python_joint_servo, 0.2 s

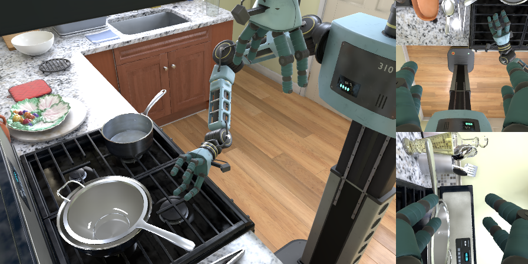R joints 49 57 -91 99 -78 -39 147, 580 -172 224, 90 44 0, 2 -4 100, 60, tips 19 -38 131, 19 38 131, -19 38 131, -19 -38 131. L joints 142 -13 -132 35 -22 109 -51, 475 -15 603, 0 0 -100, 0 -100 0, 112, tips 19 66 131, 19 -66 131, -19 -66 131, -19 66 131. Torso joints 935. Camera 892 365 874, -45 -66 -61, -83 56 0
right.servo_j([0.849, 0.988, -1.596, 1.723, -1.365, -0.676, 2.560])
right.gripper.move(0.060)
right.move_thumb(0.019, -0.038, 0.131)
right.move_index(0.019, 0.038, 0.131)
right.move_middle(-0.019, 0.038, 0.131)
right.move_ring(-0.019, -0.038, 0.131)
left.servo_j([2.471, -0.225, -2.300, 0.604, -0.376, 1.895, -0.890])
left.gripper.move(0.112)
left.move_thumb(0.019, 0.066, 0.131)
left.move_index(0.019, -0.066, 0.131)
left.move_middle(-0.019, -0.066, 0.131)
left.move_ring(-0.019, 0.066, 0.131)
torso.move(0.935)

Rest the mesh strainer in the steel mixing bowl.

finish()
